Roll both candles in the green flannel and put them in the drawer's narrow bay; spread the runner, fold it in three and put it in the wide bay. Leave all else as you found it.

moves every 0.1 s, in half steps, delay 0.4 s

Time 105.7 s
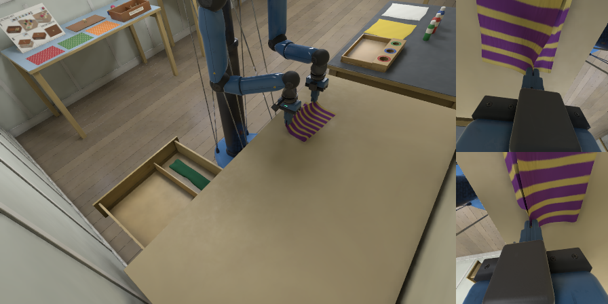C547 R543713484500600500574500433003e467663509 L581713520500600500425500566002e542663590

R495538504496500495500 L496532502496500495500
R493544505495500493500 L497536503495500493500
R493540505495500493500 L497532503496500495516
R497524503 L494520507505500507500
R498508501 L491506508516500517532
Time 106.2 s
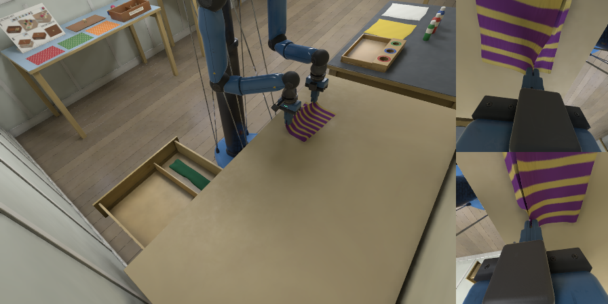C547 R543716484501600500574499433003e466663510 L581715520501600499425501566002e542663592

L489498509515500515500
L487498510508500508531
L488502512501500502500
L490504511497500499500
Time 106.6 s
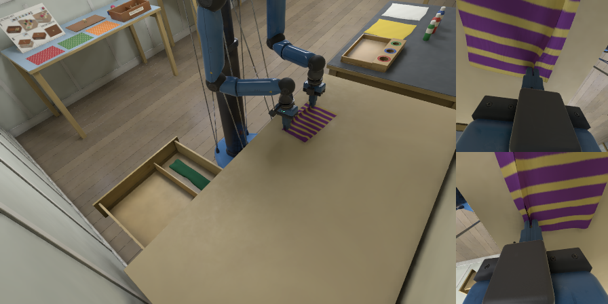C547 R542723485505600497574494433003e463663510 L580721521501600498425502566002e541663592

L494508507
L496510502
L500508500
hold
